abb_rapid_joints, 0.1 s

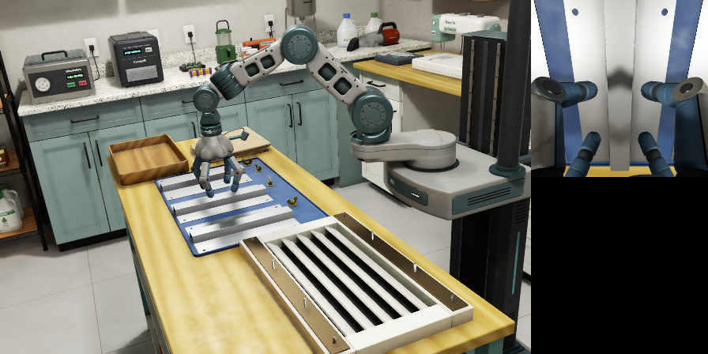R joints 25 -3 35 87 0 58 -68, 618 -242 62, 0 0 -100, 71 71 0, 80, tips 0 -50 157, 49 0 158, 0 50 158, -50 0 158. Torso joints 581. Base. Camera 953 1156 650, -30 -88 -37, -93 36 -9
MoveAbsJ [25.4,-2.7,35.2,87.1,0.0,57.6,-67.8], vmax, fine, tool0;
g_MoveTo 80.1;
Set_thumb [0.0,-49.6,157.4];
Set_index [49.1,0.0,157.7];
Set_middle [0.0,49.5,157.7];
Set_ring [-49.5,0.0,157.7];
Set_torso [581.3];
Set_base [0.0,0.0,0.0];

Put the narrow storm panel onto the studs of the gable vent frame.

MoveAbsJ [25.4,-2.7,36.4,87.5,0.0,56.0,-67.8], vmax, fine, tool0;
g_MoveTo 80.5;
Set_thumb [0.0,-49.5,157.5];
Set_index [49.5,0.0,157.7];
